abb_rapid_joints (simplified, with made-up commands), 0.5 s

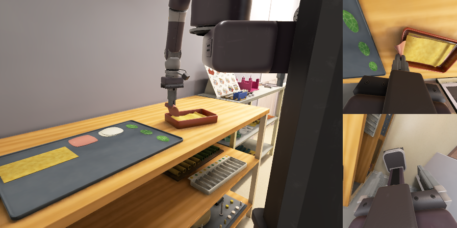R joints -11 14 36 120 0 10 11, 322 -139 1098, 0 0 -100, 0 -100 0, 94. L joints 16 64 13 78 -1 26 18, 494 311 971, -1 0 -100, 54 -84 -1, 3. Torso joints 928. Base. Camera -437 267 1195, 96 5 -29, 5 -100 2
T_ROB_R: MoveAbsJ [-10.8,13.8,35.9,120.0,-0.3,10.4,11.1], v10, fine, tool0;
T_ROB_R: g_MoveTo 94.0;
T_ROB_L: MoveAbsJ [15.5,63.6,12.8,78.4,-0.6,25.8,17.6], v10, fine, tool0;
T_ROB_L: g_MoveTo 3.2;
Set_torso [927.9];
Set_base [0.0,0.0,0.0];

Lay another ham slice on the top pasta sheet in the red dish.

T_ROB_R: MoveAbsJ [-10.9,13.7,35.9,120.1,-0.1,10.4,10.9], v10, fine, tool0;
T_ROB_L: MoveAbsJ [6.6,69.2,9.3,69.7,0.5,32.1,23.0], v200, fine, tool0;
T_ROB_L: g_MoveTo 2.5;
